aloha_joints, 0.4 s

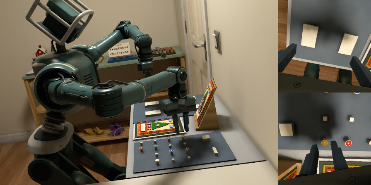R joints 92 52 -93 100 -89 87 -57, 472 -249 43, 0 1 -100, -97 -26 0, 26. L joints 116 37 -105 117 -71 82 -104, 375 116 122, -1 0 -100, 0 -100 0, 110. Torso joints 287. Base. Camera 388 -1293 535, -5 95 -30, 99 0 -15
[2.027, 0.645, -1.838, 2.040, -1.232, 1.428, -1.822, 1.00, 1.601, 0.904, -1.630, 1.740, -1.547, 1.527, -0.994, 0.24, 0.287, 0.000, 0.000, 0.000]

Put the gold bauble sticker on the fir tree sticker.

[2.027, 0.645, -1.838, 2.040, -1.232, 1.428, -1.823, 1.00, 1.568, 0.904, -1.642, 1.741, -1.573, 1.493, -0.992, 0.24, 0.287, 0.000, 0.000, 0.000]
